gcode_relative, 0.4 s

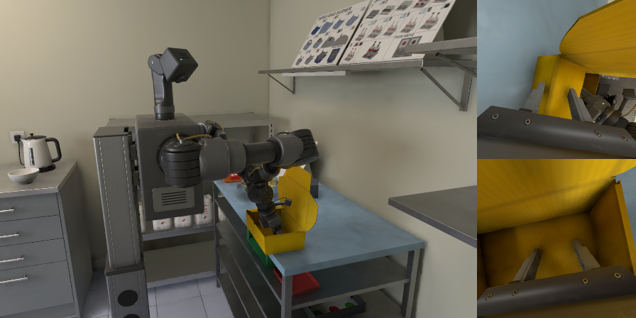R 453 -14 866, 39 -1 -92, -3 -100 0, 64. L 463 144 932, 26 -65 -72, -4 -75 66, 46. Base. Camera -37 -1055 1479, 29 92 -25, 95 -30 -1

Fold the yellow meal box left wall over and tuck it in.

T1 G91 G1 X0.0 Y0.0 Z0.0 A0.0 B0.0 C0.0 S64.2
T2 G91 G1 X-0.4 Y-0.1 Z-1.0 A0.0 B0.0 C0.0 S45.8
